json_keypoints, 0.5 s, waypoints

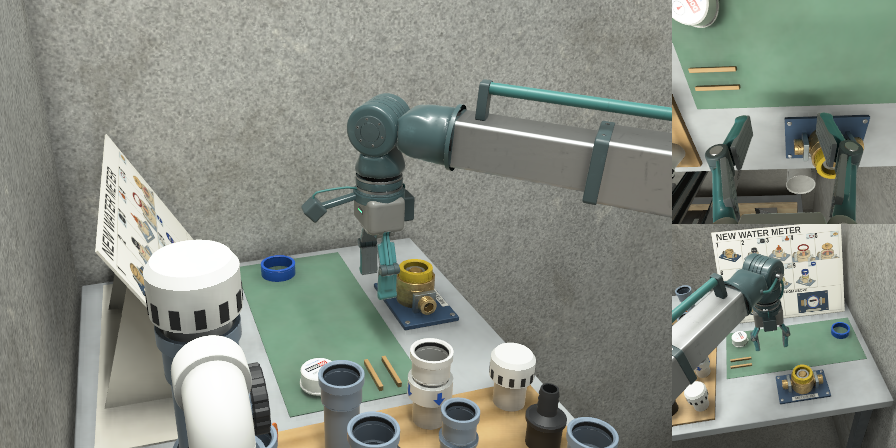R 622 -481 96, 0 0 -100, 1 -100 0, 64. Camera 924 369 594, -25 -87 -42, -96 28 -1
{"arm": {"points": [622.0, -480.3, 215.9, 621.9, -438.7, 95.7, 623.0, -522.9, 96.1]}}

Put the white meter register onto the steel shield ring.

{"arm": {"points": [734.7, -389.2, 199.1, 734.9, -347.2, 79.0, 736.1, -431.4, 79.1]}}
